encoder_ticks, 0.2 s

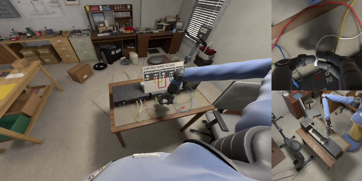R joints 91 68 -118 125 -61 -20 80, 558 -402 59, 13 3 -99, 47 88 8, 2, tips 0 -15 159, 15 7 161, -15 12 161. Torso joints 776. Base. Camera 132 -26 809, 65 -15 -75, -23 -97 0
3079,2826,706,3470,1353,1817,2963,2,0,-15,159,15,7,161,-15,12,161,776,0,0,2048

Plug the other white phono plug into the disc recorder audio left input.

3087,2832,693,3449,1395,1852,2775,0,0,-3,151,15,-3,155,-15,1,155,773,0,0,2048
